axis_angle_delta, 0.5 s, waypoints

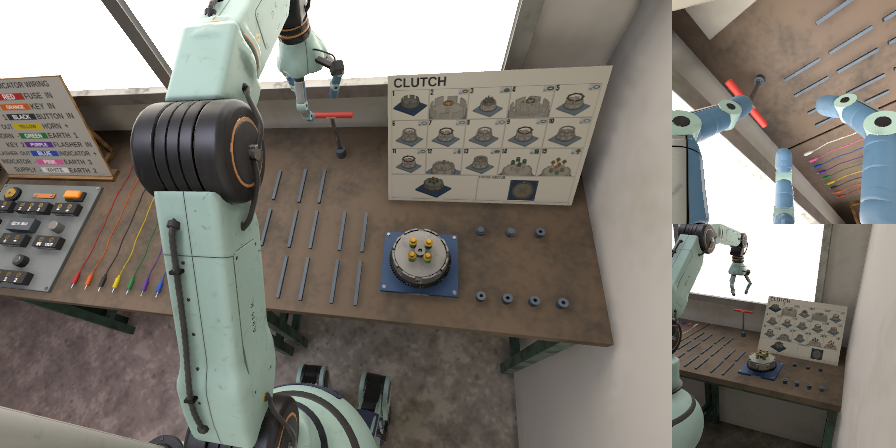R 579 15 284, 1 0 -100, -47 88 0, 66, tips 0 -41 147, 35 21 146, -35 20 146. Base. Camera 21 -212 810, 45 23 -87, 15 -97 -18

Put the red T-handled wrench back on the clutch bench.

position: -0.6 0.0 0.1; rotation: 0.19 0.22 -0.96 0.9; gripper: 6.6; thumb: 0.0 0.0 0.0; index: 0.0 0.0 0.0; middle: 0.0 0.0 0.0
base: 0.0 0.0 0.0
